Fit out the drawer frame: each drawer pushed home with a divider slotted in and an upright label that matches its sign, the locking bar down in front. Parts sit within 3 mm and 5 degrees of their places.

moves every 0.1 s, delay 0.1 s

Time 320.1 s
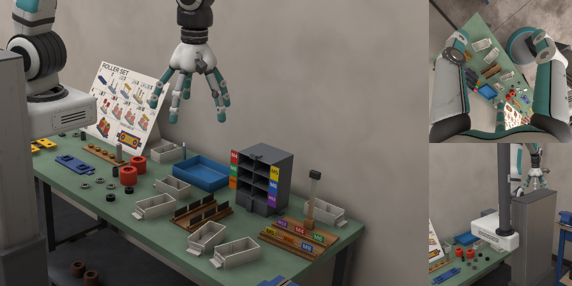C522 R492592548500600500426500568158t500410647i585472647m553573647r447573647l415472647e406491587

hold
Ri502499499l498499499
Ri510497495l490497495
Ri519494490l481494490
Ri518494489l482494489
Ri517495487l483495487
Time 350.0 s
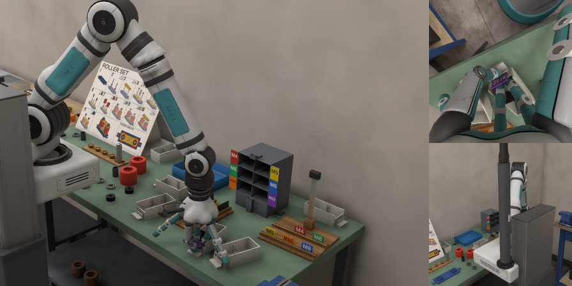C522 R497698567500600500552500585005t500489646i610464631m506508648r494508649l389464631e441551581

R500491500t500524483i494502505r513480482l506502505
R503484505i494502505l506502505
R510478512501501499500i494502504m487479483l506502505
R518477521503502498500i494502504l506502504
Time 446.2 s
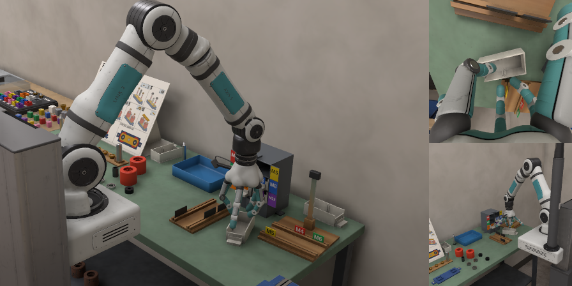C522 R527684594499600499599501512035t500475647i612463630m515521647r485521647l387464629e468548556

R490496504500470500500t500504498i499501501m497496498r503496498l502500502
R488497504500470500500t500501500i501500500m499498500r501498500l500499500
R485497504501470500500t500503500m498497500r502497500l500499500
R484497505501469500500t500503499i499500501m498497499r501498499l501500501
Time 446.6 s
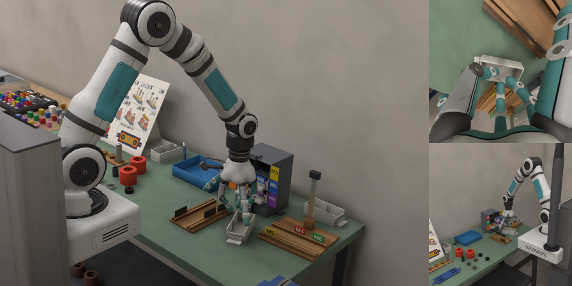C522 R523682596500600498584501555020t500482646i612464630m510515646r489515646l388463629e465546556

R483498505500469500500t500500501i499500500m499499500r501499500l500501500
R481499506500470500500t500499500i501500499m499499499
R479500507500470501500t500504498i501500499m497496498r502497498l501501501
R477500508500470501500t500501500i503499497m500499500r500499500l498499498
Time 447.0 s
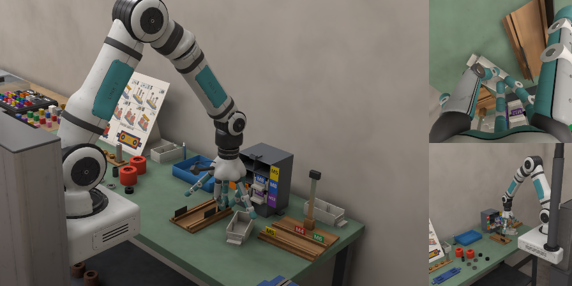C522 R515682598501600499549500587016t500484646i610464632m509513646r490513646l389464631e460544556

R476501508501470500500t500501500m500499500r501499500
R475501509501470500500t500504498i500500499m498497498r503497498l499500499
R474501508500470500500t500509495i497501503m495494496r505493496l504501503
R475501508500470500500t500499501i503499497m500501501r499500501l498499498
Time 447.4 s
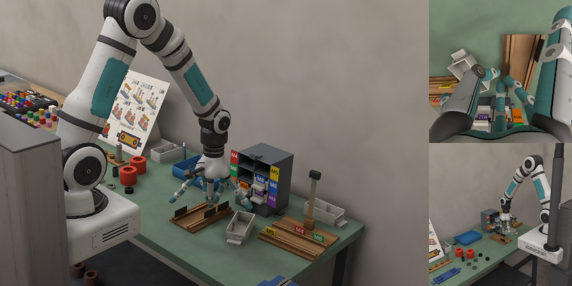C522 R503683602500600500499500600008t500488644i608465633m507509645r493510645l390464632e454542557

R476500508500470501500t500499501i504499497m499500500r501500500l497499497
R476500507500470501500t500494503i505498495m502504502r499504502l496499496
R477499506501470501500t500497502l496499496
R479499505501472501500i502499498l498499498
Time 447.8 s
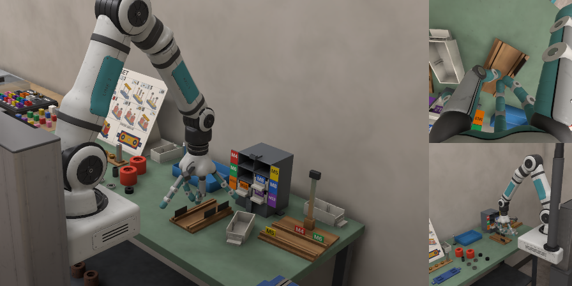C522 R492683606500600499455501589010t500487645i611464631m508510645r492511646l392465634e450541557

R482498504501477500500t500499501i503499497
R487499503500484500500
R493499501500491500500l496499496
R497499500500496500500m500501501
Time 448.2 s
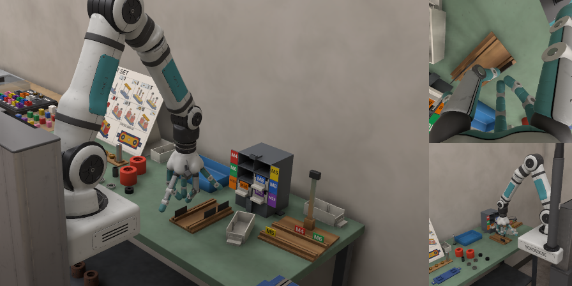C522 R486683608500600500431500572013t500485647i612463630m508511646r492512646l392465634e448540557

R499499499500498500500l497499498
hold
Rl496499496
Rl496499497
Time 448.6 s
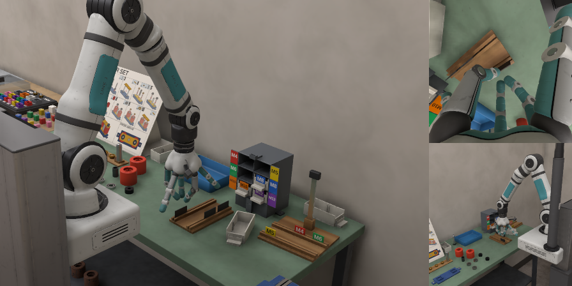C522 R485683608500600500427500569014t500485647i612464630m509512647r492512646l390464632e447540557

hold
hold
R499505499
R497511500501499501500
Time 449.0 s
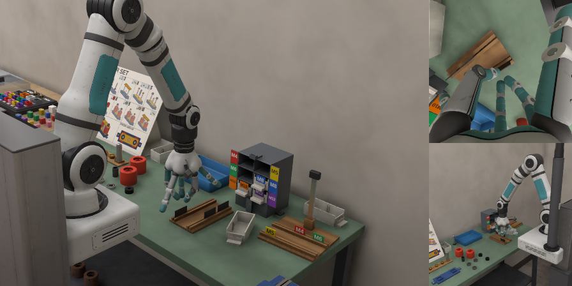C522 R485683608500600500427500569014t500485647i612464630m509512647r492512646l388464630e448540558

R497516501
R498518501l498499498
R498516500
R499511499
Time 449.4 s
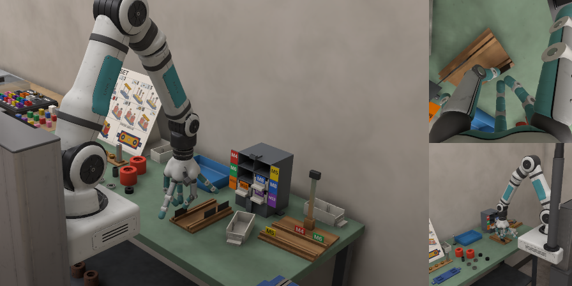C522 R484690609499600500427499568014t500485647i612464630m509512647r492512646l388464630e451543563

R500505499
R500501498
hold
hold
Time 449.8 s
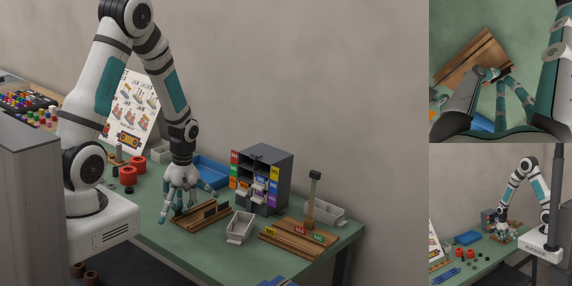C522 R483693609499600500427499568014t500485647i612464630m509512647r492512646l387463629e452544564

Rt500502500i501500499m499498500r500499501
Rt500505500m497495500r502496501
Rt500505500r503496500
Rt500505499m496495499r504495499
Rt500505500m495494502r505494501
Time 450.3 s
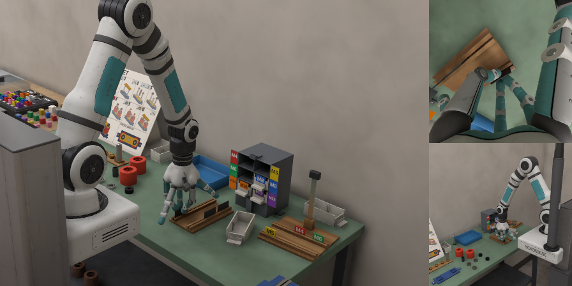C522 R483693609499600500427499568007t500489647i611464631m507509647r493510647l387463629e452544564

Rt500505500r505494502
Rt500501499m496496498r505495500l501500501
Rt500504496i500500499m495494492r505495493l502501502
R500499499t500505495i497501503r505495492l506502505
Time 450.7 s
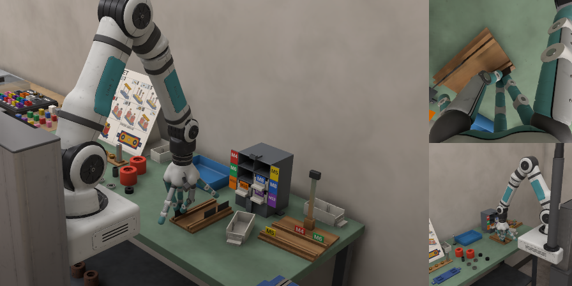C522 R483693609499600500427499568002t500491647i610464632m506507651r494507651l387463629e452544564

R500493499t500505497i495501504l507502506
R500486499i496501503l506502505
R500482498500503499500i496501503m495495496l506502505
R502482498501508499500i496502503l506502505
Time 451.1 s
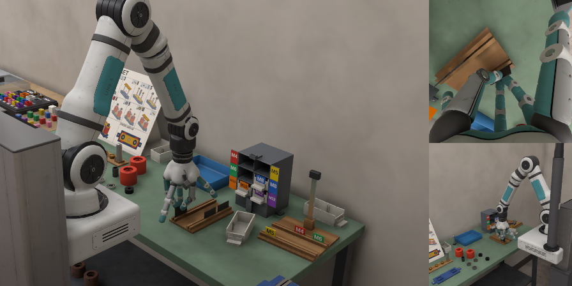C522 R483690609499600500427499568001t500492646i605466636m506507647r494507647l394465635e450543562

R506484498502515499500i495502503l506502504
R510486496502523499500l503501502
R517488492502528498500i496501503
R525489489502531497500i495502503l502501501
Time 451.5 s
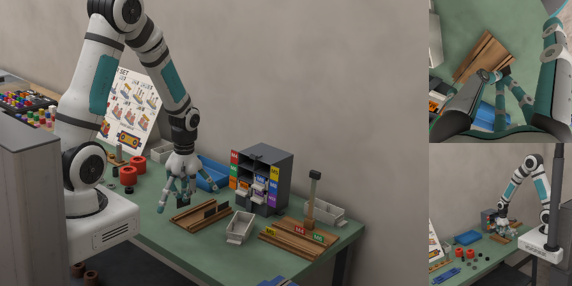C522 R486683608501600502444499583002t500492646i599468640m506507647r494507647l401467640e447540557

R536493485502530497500i496501502
R545498481501527497500i499500500l503501501
R550502480501526497500i498501501l503501502
R551503480501525497500l504501502
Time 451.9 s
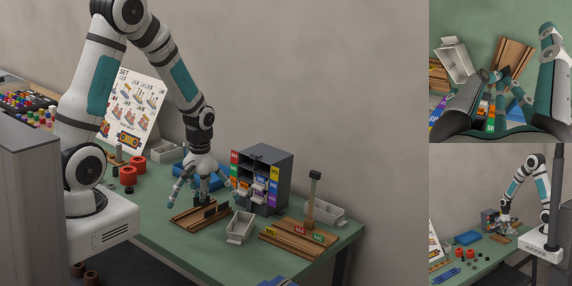C522 R501680603507600503485498599001t500492646i595469642m506507647r494507647l403468641e451540554

R547505481500524497500
R542505483500522497500
R529504488500515498500
R516502493500508498500
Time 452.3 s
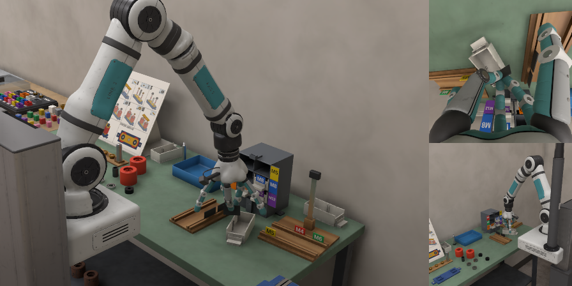C522 R524683595511599501525496597001t500492646i594470643m506507647r494507647l407470643e463545555

R507501497500504498500
R503500498500502499500
hold
R500499499
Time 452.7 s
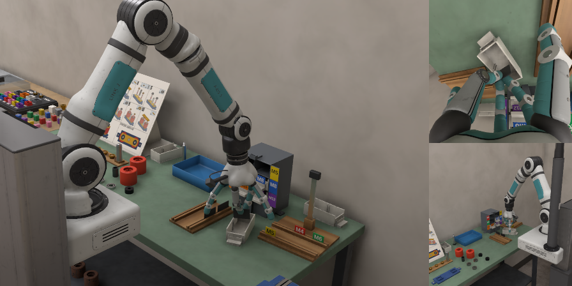C522 R527683594513599500530496595001t500492646i594470643m506507647r494507647l407470643e464545555

hold
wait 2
R500501500500501499500t500508495i501499499m493492494r506493494l499500499
R500503501501501499500t500512492i500499500m490488491r509489491l499500500
R500504501t500513492i498500501m490488490r509488491l501501501
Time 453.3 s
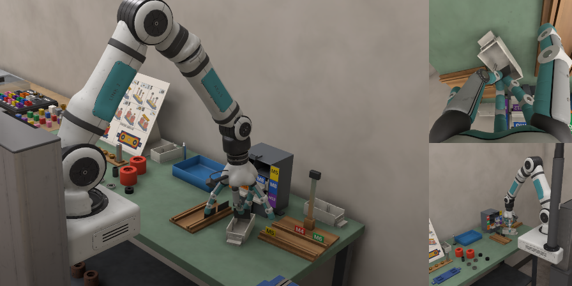C522 R528684594513599500531496595001t500493646i594470643m506507647r494507647l407470643e464545555

R500503500501500499500i497501502l503501502
R500503499i496502502
R499503499r510489491
R498502499l502500501
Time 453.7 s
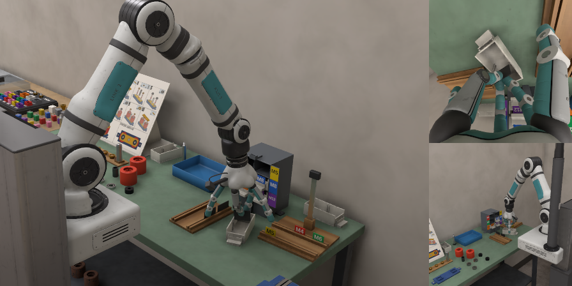C522 R528686595514599501531495595000t500493645i591470644m506506647r494507647l408470644e465546556

R497500500500500501500
R498499500501500502500
R499499500502500503500
R499500499501500503500
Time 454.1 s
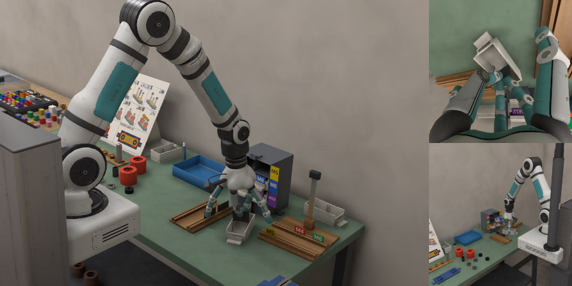C522 R527686595512599502531494595000t500494645i590471645m506506647r494507647l410470645e465546556

R499501499501500503500
R500501499
R500501499501500502500
R500502499501500503500
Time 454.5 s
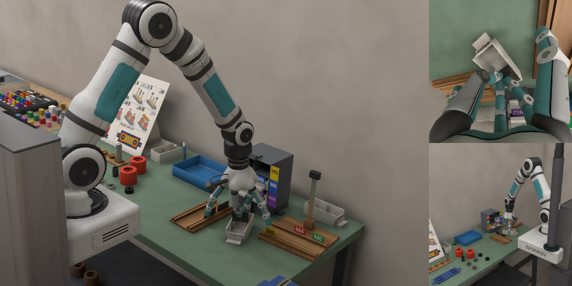C522 R527687595509600503531494595000t500494645i590471645m506506647r494507647l410470645e467547556

R501503499501500504500
R501505498501500503500t500511493m490487490r510488490
R500507498
R500510499
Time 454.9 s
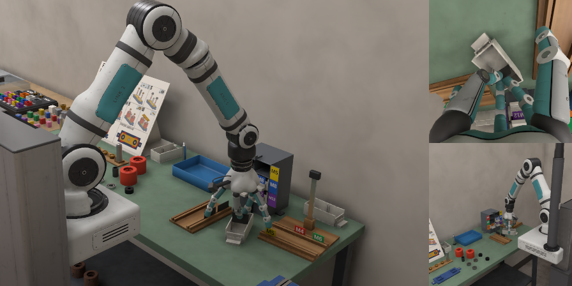C522 R527689595504600504532495595000t500493645i590471645m506506647r494507647l410470645e469549557

R500511499501500501500
R500510499
R500508499
hold
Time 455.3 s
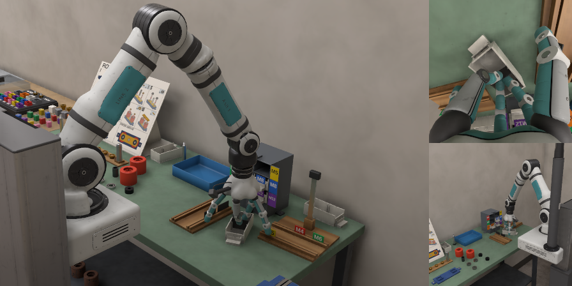C522 R527694595503600505532495595000t500493645i590471645m506506647r494507646l410470645e472551558

hold
hold
hold
R500500499t500505497m494494496r505494496
Rt500501500m500499500r500499500
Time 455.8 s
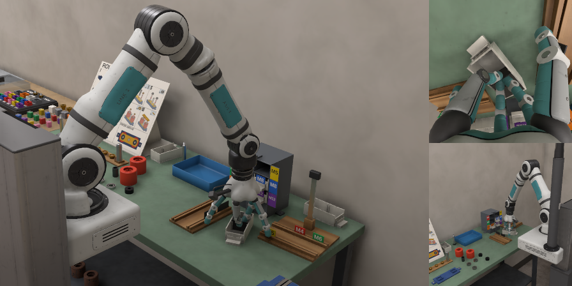C522 R527694595503600505532494595000t500493645i590471645m506506647r494507646l410470645e472551558

Rt500499500m500501500r500501500
Rm500500499r500500499
Rt500499499m500500499r500500499
Rm501501499r500501499
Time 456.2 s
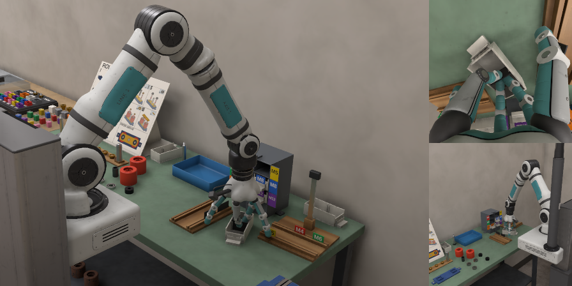C522 R527695595503600505532494595004t500491646i590471645m507508647r493508647l410470645e473551558

Rt500498500m501502500r499502500
Rt500498500
Ri503499499l497499499
Rt500499501i512496493m500501500l487496492
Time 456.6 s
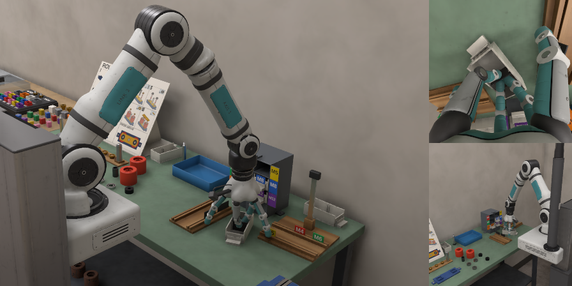C522 R527695595503600505532494595008t500489645i590471645m508510647r492510647l409470645e473551558

R499495499t500498501i515495491l487496492
R500489499i513496491l488497492
R505483497500501501500i512496491l489497491
R515478493500503501500i508497493l491497492
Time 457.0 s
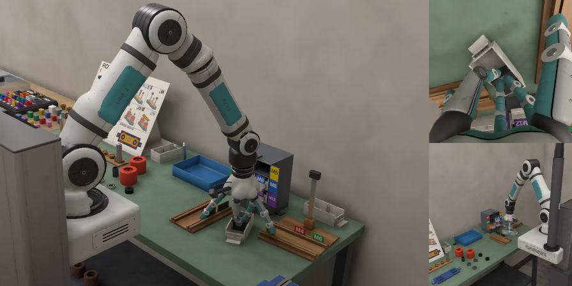C522 R528692595503600505532494595009t500488646i605466636m508510647r492510647l396466637e471550558

R528478487499505500500i506498495l493498494
R540482482499507500500
R548489480499508501500i503499497
R551496479499509501500
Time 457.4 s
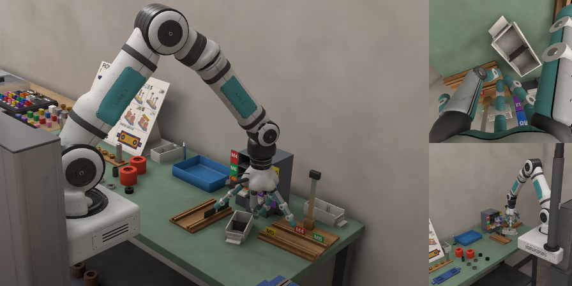C522 R542683589502600504540496592010t500487646i612464630m508510647r492510647l387464629e473550554

R551500479498510501500
R551501479498510500500
R550501482499509500500
R547500486499509500500
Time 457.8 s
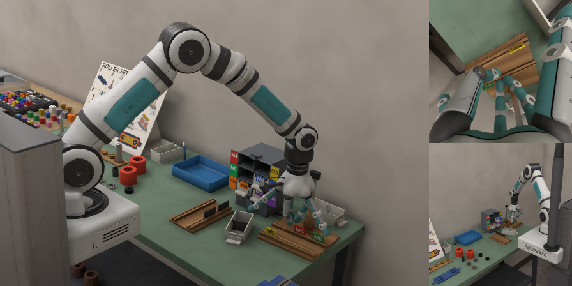C522 R568684581500600501554499584010t500487646i611464631m508510647r492510647l387464629e489562552

R537499491499508500500
R523499495499506500500
R511498498
R505498499500501499500
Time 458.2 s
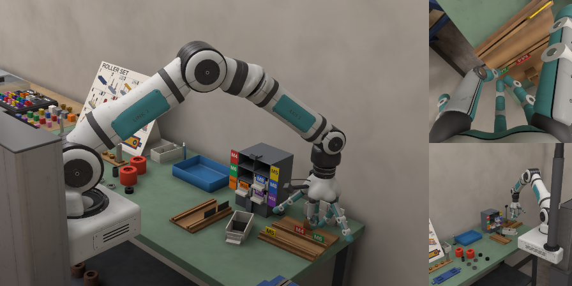C522 R580684578500600500562501579010t500487646i611464631m508510647r492510647l387464629e496570551

hold
R500499500
hold
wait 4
R501504501t500498500m500501499r500502499
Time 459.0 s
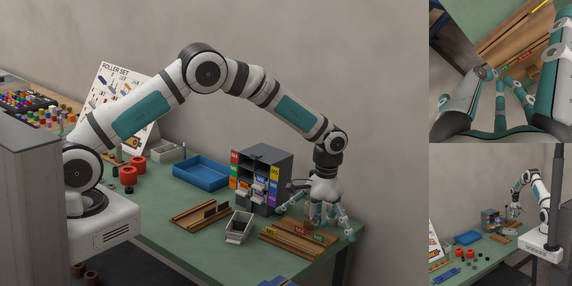C522 R581684578500600500562500579010t500487646i611464631m508510647r492510647l387464629e496570551

R502511503m501502499
R502516505m501502500r499502500
R502518505
R501515503500500500500
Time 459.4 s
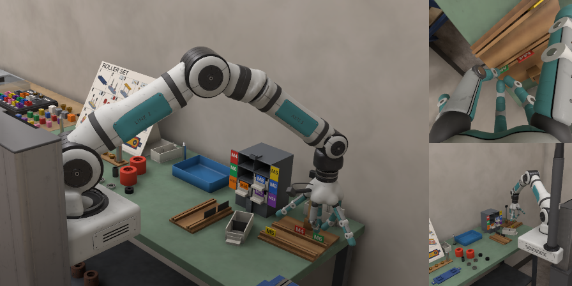C522 R581688580500600500562500579013t500486646i611464631m509511646r492512646l387464629e498574552

R499511500
hold
hold
R499499500
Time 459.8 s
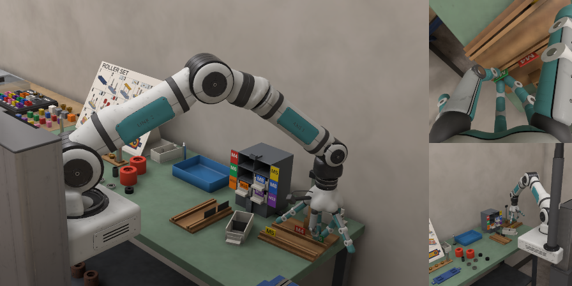C522 R582693580500600500562500579013t500485646i611464631m509512647r491512646l387464629e499577553

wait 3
Rt500503500m498497500r502497500
Rt500504500m497496500r503496500
Rt500505500m497496500r503496500
Rt500505501m496495500r503496500
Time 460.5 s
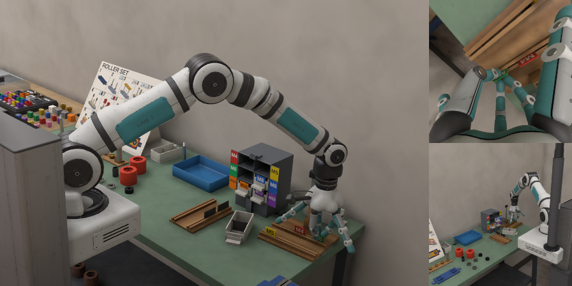C522 R582693580500600500562500579009t500488646i611464631m508510647r493510647l387464629e499577553

Rt500504500m495495501r504495500
Rt500505500m495494501r505494502
Rt500503498i501500499m496495498r504496499
Rt500506496i499500501m495494493r505495493l504501504
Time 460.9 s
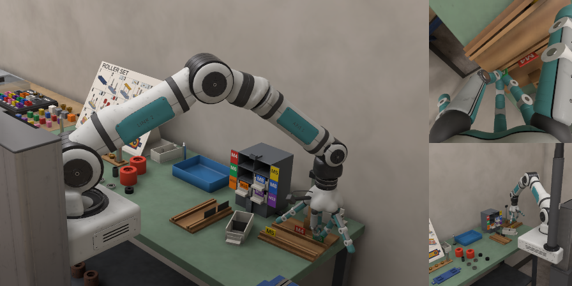C522 R582693580500600500562500579003t500492648i611464631m506507651r493508650l387464629e499577553

R499496500i496501503l506502505
R499490500i495502504l506502505
R496483500500499500500i495502504l506502505
R492477500499497499500i494502505m496495496l506502505
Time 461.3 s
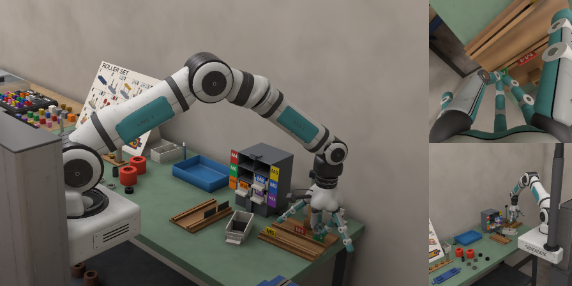C522 R582691581500600500562500579002t500493646i607465634m506507648r494508647l393465634e499576553

R481474502499493497500i494502504l506502505
R466477503499490496500
R455484502498490496500m496495497l502500501
R448492502499492497500i496501503l499499499
